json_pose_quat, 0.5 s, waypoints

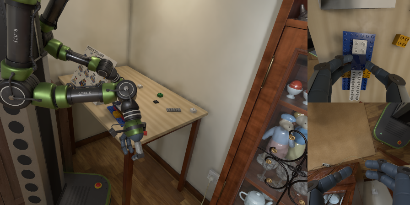R 369 -278 148, -1 -12 -99, -51 86 -10, 25, tips 0 -22 130, 12 20 130, -12 20 130. L 255 261 70, 5 3 -100, 86 51 6, 25, tips 0 21 144, 12 -21 146, -12 -21 146. Base. Camera 384 -860 698, 7 87 -48, 99 -2 11
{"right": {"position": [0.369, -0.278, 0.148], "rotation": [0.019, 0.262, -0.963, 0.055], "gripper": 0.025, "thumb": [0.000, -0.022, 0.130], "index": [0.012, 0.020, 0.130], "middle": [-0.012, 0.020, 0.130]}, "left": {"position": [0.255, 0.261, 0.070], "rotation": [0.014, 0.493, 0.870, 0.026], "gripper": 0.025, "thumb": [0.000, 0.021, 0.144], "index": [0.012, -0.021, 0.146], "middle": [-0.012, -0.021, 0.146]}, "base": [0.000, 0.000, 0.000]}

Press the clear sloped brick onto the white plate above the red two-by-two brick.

{"right": {"position": [0.370, -0.278, 0.148], "rotation": [0.020, 0.262, -0.963, 0.054], "thumb": [0.000, -0.022, 0.129]}, "left": {"position": [0.256, 0.261, 0.071], "rotation": [0.014, 0.492, 0.870, 0.025], "gripper": 0.036, "thumb": [0.000, 0.026, 0.144], "index": [0.012, -0.027, 0.146], "middle": [-0.012, -0.027, 0.146]}}
